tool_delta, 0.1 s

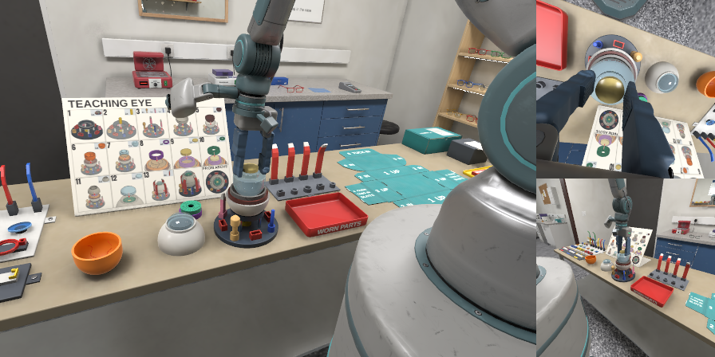R -40 313 643, -9 100 -4, -91 -10 -40, 47. Base. Camera 481, 4 46 89, 100 -8 0

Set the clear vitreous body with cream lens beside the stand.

R495501466500500500494 B500500500
